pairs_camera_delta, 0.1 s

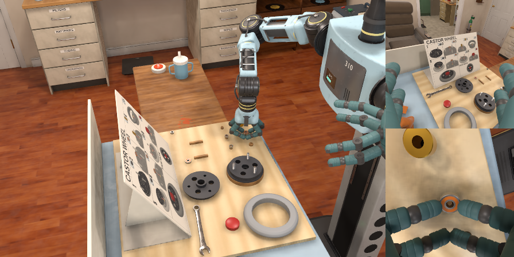R 195 33 1441, 4 79 62, 99 6 -15, 14, tips 19 -15 109, 19 15 109, -19 7 109, -19 -7 109. L 289 7 776, -87 1 49, 36 -67 65, 112, tips 19 66 131, 19 -66 131, -19 -66 131, -19 66 131. Base. Camera 942, -4 -79 -62

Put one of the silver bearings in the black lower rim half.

R: position x=+0 y=+0 z=+0 grip=-6 thumb thumb_x=+0 thumb_y=+2 thumb_z=-2 index index_x=+0 index_y=-4 index_z=-2 middle middle_x=+0 middle_y=-1 middle_z=-3 ring ring_x=+0 ring_y=+1 ring_z=-3 | L: position x=+0 y=+0 z=+0 rotation rx=-0.1 ry=+0.0 rz=+0.0 | base forward=+0 left=+0 turn_left=+0.0
